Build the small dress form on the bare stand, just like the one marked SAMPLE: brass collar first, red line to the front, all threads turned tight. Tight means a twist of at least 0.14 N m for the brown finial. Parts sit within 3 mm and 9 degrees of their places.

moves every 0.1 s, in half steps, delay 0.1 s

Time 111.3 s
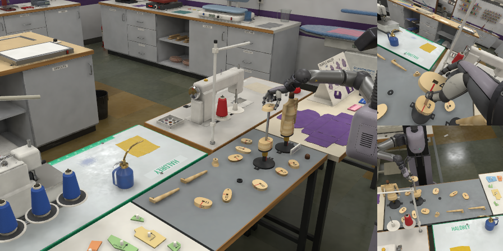C526 R596680681465586463427500569032t513508604i513567605m505538553r492535547e703652691

hold
hold
hold
hold
R499524498
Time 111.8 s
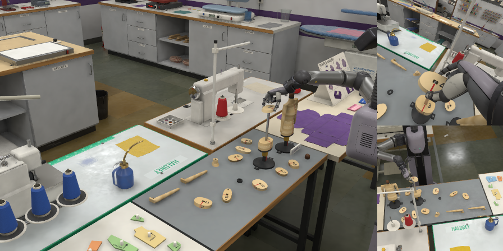C526 R596681681465586463427500569032t513507604i513567605m505538553r492535547e703652691

R499554498
R499588498e503540503
R499612498e499548503
R499626498
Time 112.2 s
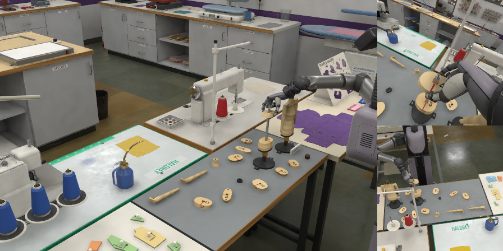C526 R596690681465586463427500569032t513507604i513567605m505538553r492535547e704655692

R499632498
R499626498
R499616498
R499592498
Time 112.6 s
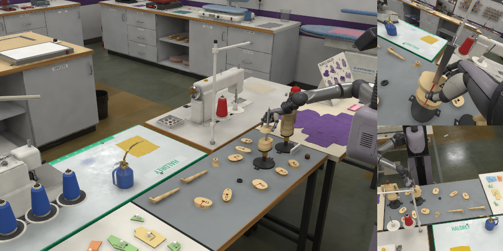C526 R596710681465586463427500569032t513507604i513566605m505538553r492535547e703662692

R499566498t500518498i501484497r500501500
R499542498t500506500i500495500r500501500
R499522498t500499500i500501500r500499500
Rt500498500i500502500r500499500
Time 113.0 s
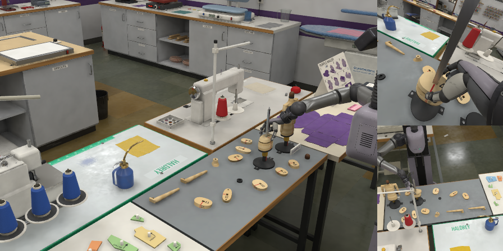C526 R596721681465586463427500569034t512505604i512567605m505538553r492536547e701667691

Rt500497500i500503500
Rt500496500i500504500
Rt500492500i500511500m500499504r500499504
Rt500496500i500509500m500500505r500499506
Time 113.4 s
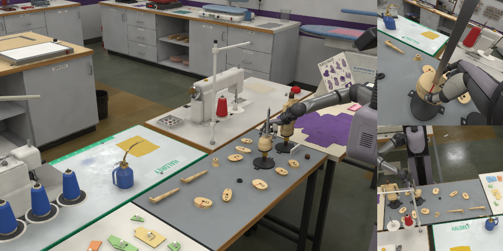C526 R596721681465586463427500569040t512502604i512571605m505538553r492535547e701667691

Rm500500506r500499506
Rm500500505r500500505
Rm500499504r500500503
R501496497m500499503
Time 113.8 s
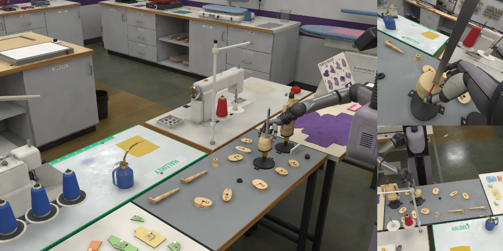C526 R596721681465586463427500569047t513499604i512579605m505537560r492534554e701667691

R508486504502506499500m500500502
R516474509503512497500
R521472511506524493500e517496500
R525476510509534490500e513502500
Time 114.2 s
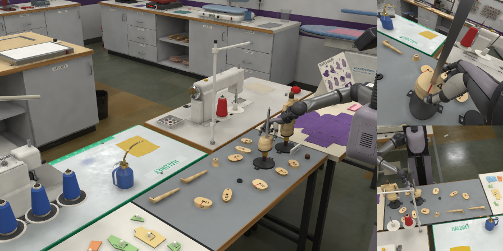C526 R597719682464587465430500571046t513499604i512579605m505537562r492534555e702667691

R524488506510542488500e500504500
R523494504510546488500
R522500500508548488500
R521504499507548489500
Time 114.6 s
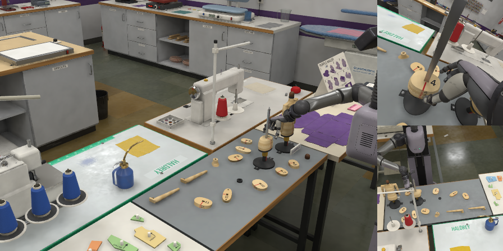C526 R601718684464590477447500585046t513499604i512579605m505537562r492534555e703667691

R521506494507548489500
R522508492505548490500
R526510490505550490500
R527514488503550490500
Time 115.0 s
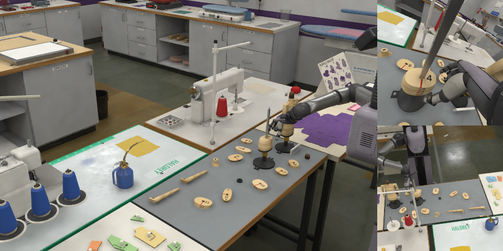C526 R605719683465593490474500597046t513499604i512579605m505537562r492534555e697667691

R527516486503550490500
R527518486502550493500e461522493
R528520483500550494500
R528522483500550496500
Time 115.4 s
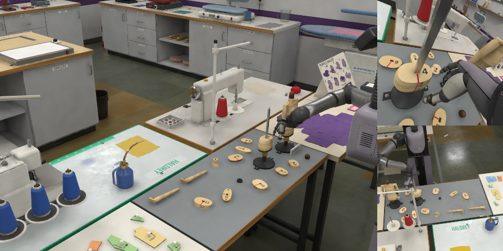C526 R610722682467594500501500600046t513499604i512579605m505537562r492534555e691670691

R529524485500550496500
R529526485501550497500
R529528485499550498500
R529530485500550500500e466514489
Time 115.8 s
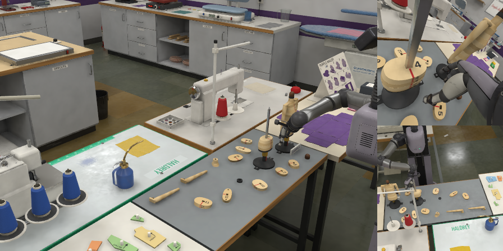C526 R614726680470595508528500596046t513499604i512579605m505537562r492534555e686674689

R530532489501550502500e467502491
R530534489503550503500e470496494
R531534491504550505500e471500492
R531534493507550506500e474500493
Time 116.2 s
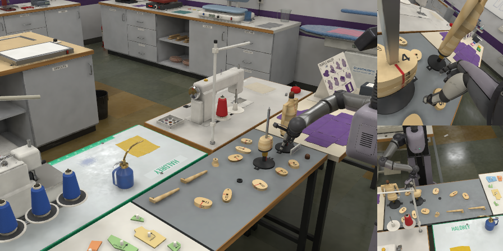C526 R619731679471594516550500587046t513499604i512579605m505537562r492534555e682674688

R533534490507548508500e476504492
R535534491510548509500e478506491
R534532489511548511500e478504491
R534530487512548510500e478504491
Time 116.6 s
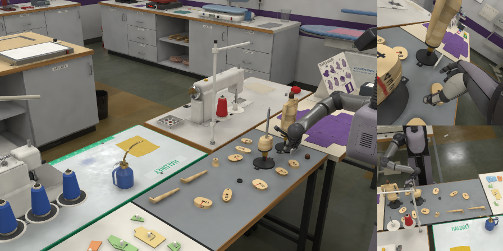C526 R625737678473592529573500568046t513499604i512579605m505537562r492534555e678675687

R535528485515546511500e475502490
R535528485516544509500e474506488
R531528486516540509500e474504488
R526528488514534508500e474502488
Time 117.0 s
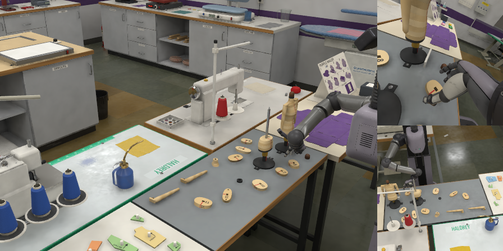C526 R629741677476588541586500551046t513499604i512579605m505537562r492534555e675675685

R519526489510524505500e478496491
R512524493506516504500e479498491
R507518495e482496492
R503514497503506501500e485492495
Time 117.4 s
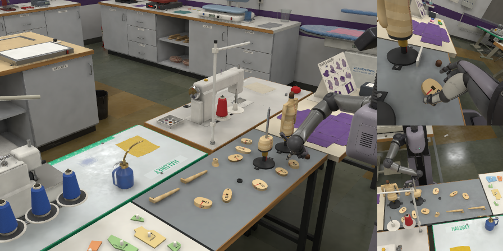C526 R632745676479585548592500539046t513499604i512579605m505537562r492534555e671675684

hold
R501504497
hold
hold
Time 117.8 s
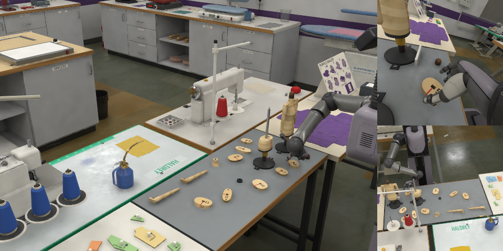C526 R633747675480585550593500537046t513499604i512579605m505537562r492534555e669675683

hold
R499516498500498500500t500503500i500498500e492500496
R500532500t500510501i500490501m500500499r500500499e485496493
R500542500t500504500i500497500m500499500r500500501e479500489
R500540500500498500500t501510500i501491500m500500498r500500499e478502487
